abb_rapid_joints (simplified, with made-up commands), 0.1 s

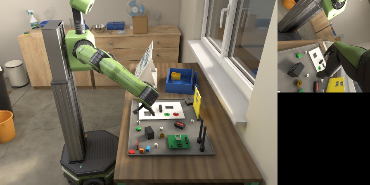R joints -48 112 49 99 18, 400 -530 185, 38 28 -88, -30 94 16, 44, tips 15 6 124, 15 87 125, 6 44 75, -10 40 66. Torso joints 615. Base. Camera 230 -1473 825, 11 86 -49, 99 -14 -2
MoveAbsJ [-48.3,111.9,48.8,99.0,17.8], v10, fine, tool0;
g_MoveTo 44.0;
Set_thumb [15.2,6.3,124.4];
Set_index [14.7,87.0,125.1];
Set_middle [6.3,43.7,74.7];
Set_ring [-9.9,40.3,65.8];
Set_torso [615.2];
Set_base [0.0,0.0,0.0];

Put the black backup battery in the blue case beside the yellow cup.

MoveAbsJ [-48.0,112.0,48.4,99.7,18.1], v200, fine, tool0;
g_MoveTo 43.9;
Set_thumb [15.2,6.7,124.4];
Set_index [14.7,87.2,125.1];
Set_middle [6.1,43.7,75.1];
Set_torso [587.3];
